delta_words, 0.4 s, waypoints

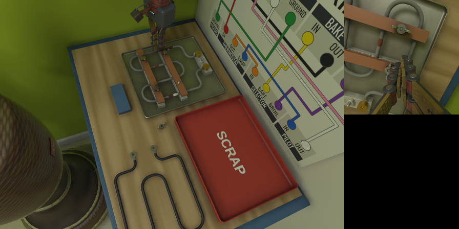R -9 578 558, 0 100 0, -67 0 74, 0. Camera 651, 6 89 44, 100 -7 0

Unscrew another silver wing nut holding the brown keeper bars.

R right 7 up 1 near 49 tipaway 0 open 1
